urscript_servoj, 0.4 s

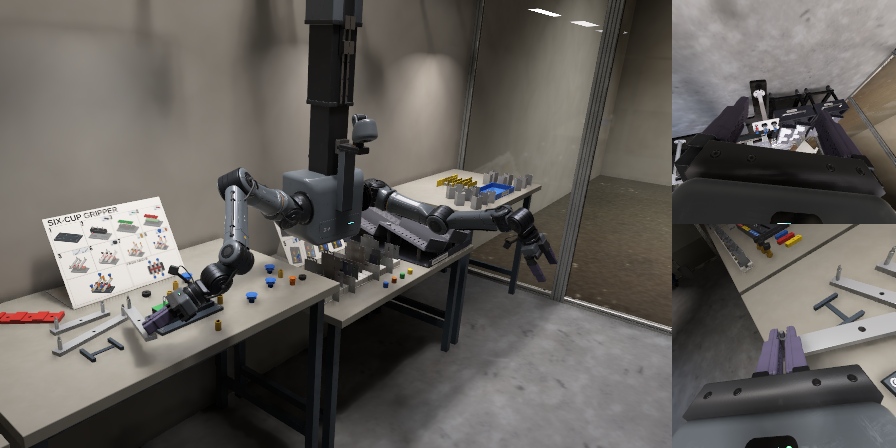R joints -25 126 -25 77 -60 -17 23, 289 -899 961, -21 -85 -48, -95 29 -10, 10. L joints 78 8 -22 37 -17 -87 20, 807 307 978, 43 37 -83, -9 93 37, 94. Torso joints 252. Base. Camera 1464 -1425 1658, -67 68 -31, 70 71 5
servoj([-0.4387, 2.1998, -0.4346, 1.3490, -1.0472, -0.2896, 0.3987]) # right
rq_move(227) # right
servoj([1.3588, 0.1402, -0.3896, 0.6485, -0.3033, -1.5248, 0.3557]) # left
rq_move(0) # left
set_torso([0.252])
set_base([0.000, 0.000, 0.0000])

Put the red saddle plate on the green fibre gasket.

servoj([-0.7258, 2.1616, -0.2964, 1.2510, -0.9804, -0.2908, 0.3651]) # right
rq_move(254) # right
servoj([1.3585, 0.1394, -0.3884, 0.6488, -0.3033, -1.5248, 0.3559]) # left
